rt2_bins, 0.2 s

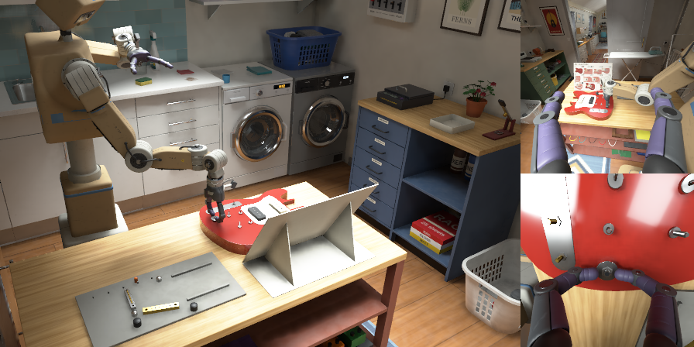R 388 -450 48, -1 0 -100, 10 -100 0, 21, tips 0 -20 129, 0 18 130. L 295 -59 514, 21 -95 -21, -98 -21 0, 126, tips 0 75 146, 0 -74 147. Base. Camera -126 -1806 979, 40 79 -46, 90 -44 3

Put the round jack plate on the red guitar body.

0 128 128 128 128 128 128 243 128 128 128 128 128 128 128 128 128 128 128 128 0 128 128 128 128 128 128 128 128 128
